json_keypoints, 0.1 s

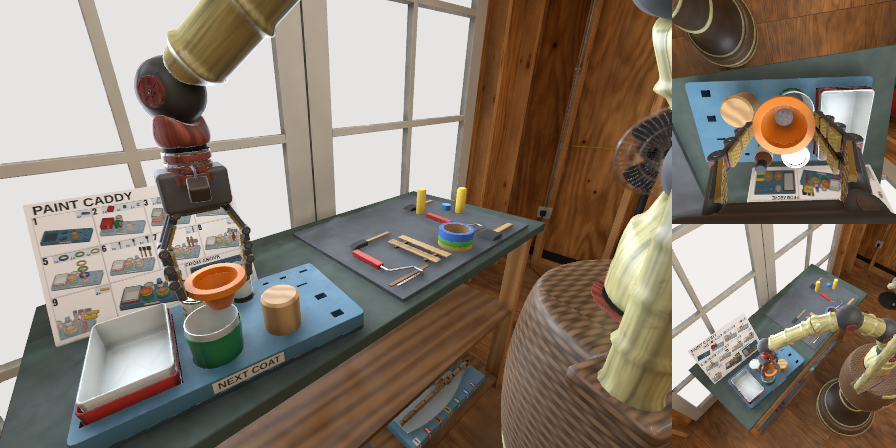R 314 601 1022, 1 0 -100, -28 96 -1, 93. Base. Camera -153 516 1278, 89 -24 -38, -27 -96 -4
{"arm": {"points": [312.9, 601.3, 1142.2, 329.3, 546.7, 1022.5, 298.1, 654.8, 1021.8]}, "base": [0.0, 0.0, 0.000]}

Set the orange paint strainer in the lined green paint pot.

{"arm": {"points": [304.5, 615.4, 1140.6, 319.8, 562.5, 1020.3, 289.9, 669.6, 1020.9]}}
